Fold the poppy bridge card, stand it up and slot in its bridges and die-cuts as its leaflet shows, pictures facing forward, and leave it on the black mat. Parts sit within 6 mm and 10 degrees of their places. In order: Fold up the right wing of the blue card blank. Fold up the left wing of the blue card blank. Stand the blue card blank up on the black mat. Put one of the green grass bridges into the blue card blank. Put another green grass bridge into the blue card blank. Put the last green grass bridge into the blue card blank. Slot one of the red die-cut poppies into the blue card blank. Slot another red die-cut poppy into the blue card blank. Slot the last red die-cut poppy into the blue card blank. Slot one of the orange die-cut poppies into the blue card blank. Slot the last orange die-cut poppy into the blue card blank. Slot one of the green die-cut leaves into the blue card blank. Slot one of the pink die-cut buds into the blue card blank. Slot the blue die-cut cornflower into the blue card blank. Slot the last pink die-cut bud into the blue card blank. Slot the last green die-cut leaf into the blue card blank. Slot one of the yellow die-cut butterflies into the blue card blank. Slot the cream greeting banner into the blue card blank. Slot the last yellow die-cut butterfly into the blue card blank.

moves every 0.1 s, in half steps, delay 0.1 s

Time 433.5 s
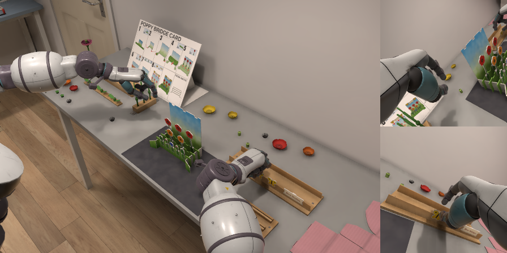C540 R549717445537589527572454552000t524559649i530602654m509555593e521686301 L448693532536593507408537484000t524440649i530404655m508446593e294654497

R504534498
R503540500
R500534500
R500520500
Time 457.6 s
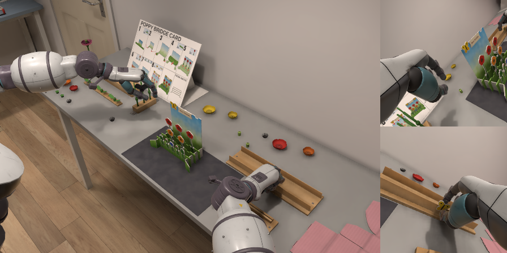C540 R558725435537589527572454552000t525564647i530599655m509555593e522680291 L448693532536593507408537484000t524440649i530404655m508446593e294655497

Rt502510494i500497501
Rt502510493i500495500
Rt503510493i500495500
Rt503510493i500494500
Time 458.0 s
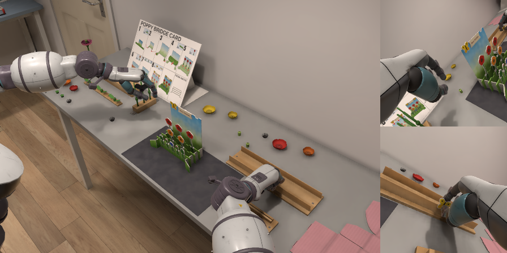C540 R558725435537589527572454552000t527574641i530595656m509555593e522680291 L447693532536593507408537484000t524440649i530404655m508446593e294655497

Rt503510493i500495500
Rt502509494i499495500
Ri500495499
hold
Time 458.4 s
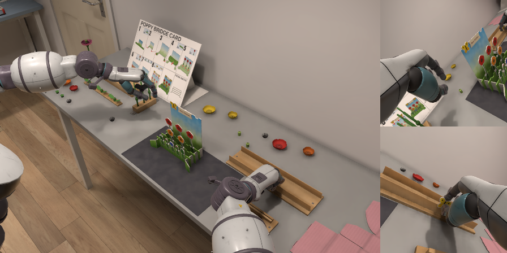C540 R558725435537589527572454552000t528575640i530593656m509555593e522680291 L447693532536593507408537484000t524440649i530404655m508446593e294655497

hold
R503490502t502508494
R503478500t502507496
R501472498
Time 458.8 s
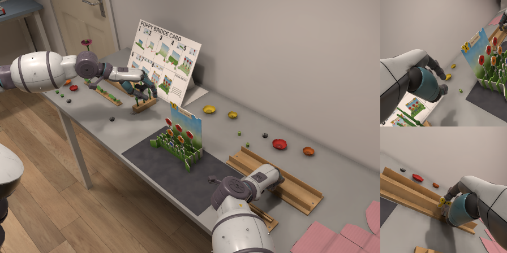C540 R558723434537589527572454552000t528576640i531593655m509555593e522679290 L448693532536593507408537484000t524440649i530404655m508446593e294655497

R500468497
R496442495e505468494
R493410492t501506496e507448490
R492396491e506446492
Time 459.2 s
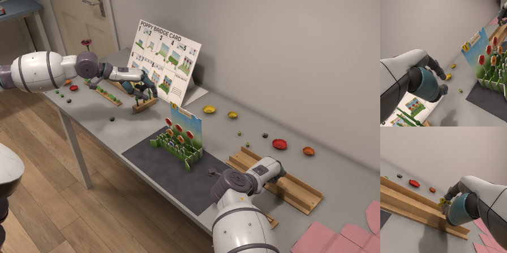C540 R558713434537589527572454552000t528576640i531594655m509555593e523676289 L448693532536593507408537484000t524440649i530404655m508446593e294655497

R488398493t500507495e505450496
R479406502500500500500e505452506
R465418514e504460521
R442444534501500498500e504476541
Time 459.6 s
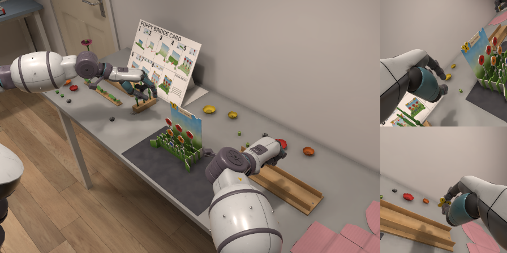C540 R554692433537588528572453552000t528577639i531594656m509555593e524665289 L448693532536593507408537484000t524440649i530404655m508446593e294655497

R423472549502500497500e503490560
R415488559502500494500e501498571
R415490559502500494500e500500573
R414492558504500495500e497500578
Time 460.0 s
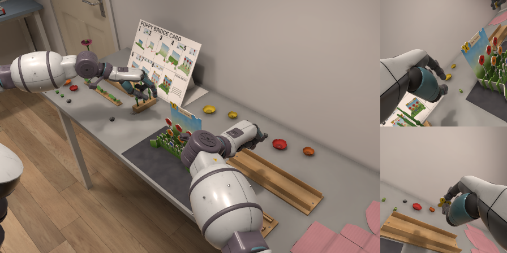C540 R538685444540587529570450551000t527578639i531594656m509555593e525662300 L447693532536593507408537484000t524440649i530404655m508446593e294654497

R414490558504500495500e493498582
R415490556504498495500e489496584
R415492556504498495500e485496586
R415490559502500497500e481496591
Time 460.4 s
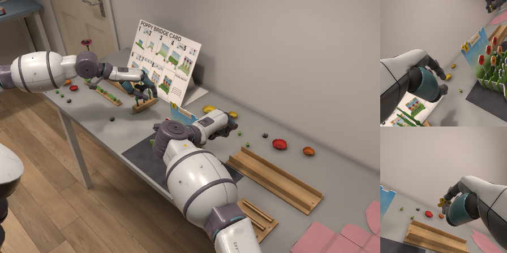C540 R520683457543584532568446550000t528578638i531594655m509555593e523661318 L448693532536593507408537484000t524440649i530404655m508446593e294655497

R415490559501500496500e477496593
R417492560502500494500e473496592
R423496562504500495500e471496586
R446508562e471502576
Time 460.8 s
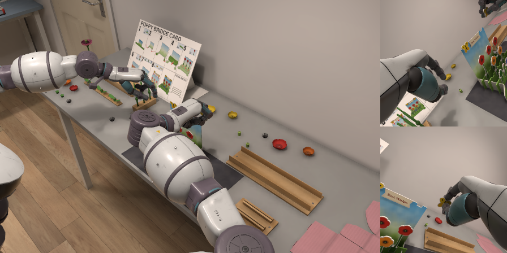C540 R502681471546582534566443549000t528578638i531594656m509555593e519661338 L448693532536593507408537484000t524440649i530404655m508446593e294655497

R474520558e476510555
R491516536
R499504512501498498500
hold
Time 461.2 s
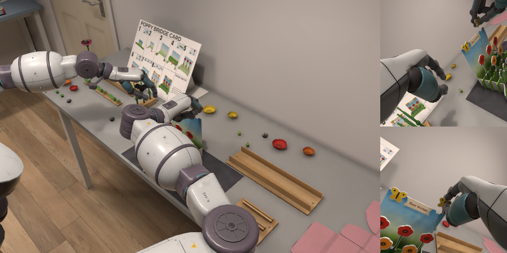C540 R496684481546582534566443549000t528578638i531595656m509555593e514661351 L448693532536593507408537484000t524440649i530404655m508446593e294654497

hold
R499504494492504511500
R500508490483508520500
R499510494488506513500
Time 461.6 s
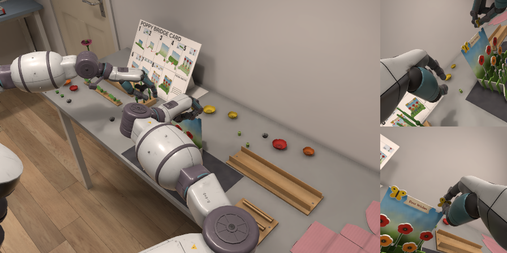C540 R496684480542585530569448550000t528578638i531595656m509555593e514662351 L448693532536593507408537484000t524440649i530404655m508446593e294654497

R500510497494502505500
R501510498494500505500
R503508502492500507500e499492504
R505506506
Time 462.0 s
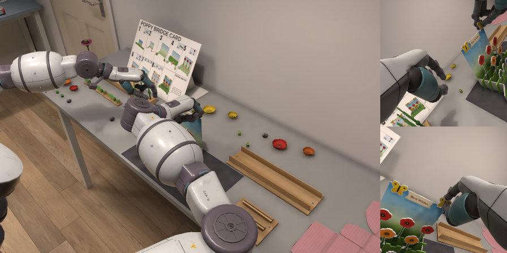C540 R496687479538590524573456552000t528578638i531595656m509555593e513663352 L448693532536593507408537484000t524440649i530404655m508446593e294654497

R507506508
R506510505
R502516501
R498520499502500497500
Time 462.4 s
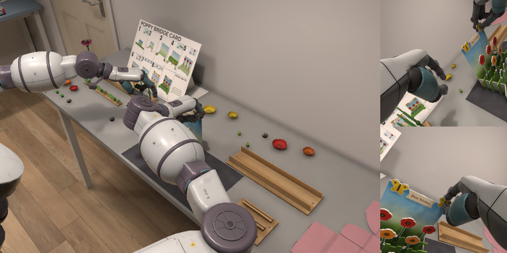C540 R497689480537590523574457552000t528578638i531595656m509555593e513662353 L448693532536593507408537484000t524440649i530404655m508446593e294654497

R497520498505500496500
R498512499
R500504500501500498500
R500500500
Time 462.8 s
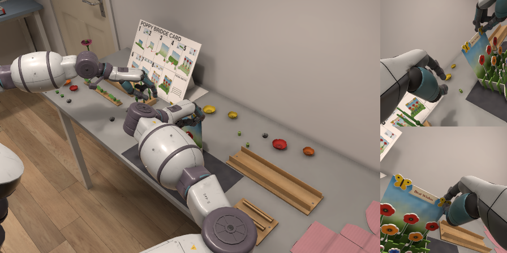C540 R497692480538589525573455551000t528578638i531595656m509555593e513665352 L448693532536593507408537484000t524440649i530404655m508446593e294654497

hold
hold
hold
Rt498489506i500506500
hold
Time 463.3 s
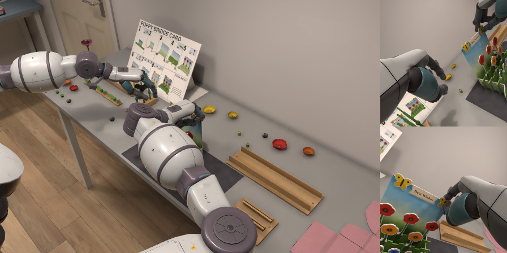C540 R497692480539589525573454551000t528578638i531595656m509555593e513665352 L448693532536593507408537484000t524440649i530404655m508446593e294654497

Rt499489506i500507500
Rt498489506i499505500
Rt498493504i499502499
hold
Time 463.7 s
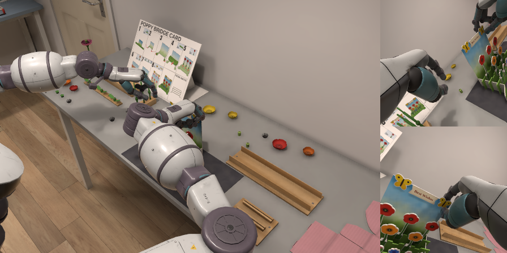C540 R497692480539589525573454551000t526566645i531602656m509555593e513665352 L448693532536593507408537484000t524440649i530404655m508446593e294654497

Rt499497502
hold
hold
R501492498
R502484497
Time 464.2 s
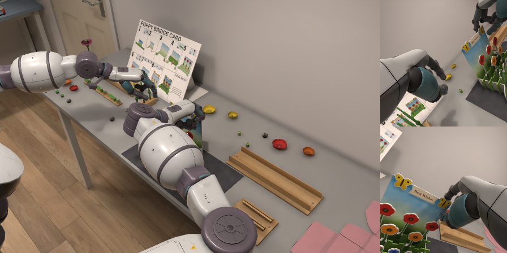C540 R497692480539589525573454551000t524560649i530603655m509555593e513665352 L448693532536593507408537484000t524440649i530404655m508446593e294654497

R502474497e502482497
R502468494500498500500e504476495
R504456478499492502500e516476469
R512452457499482502500e529478434
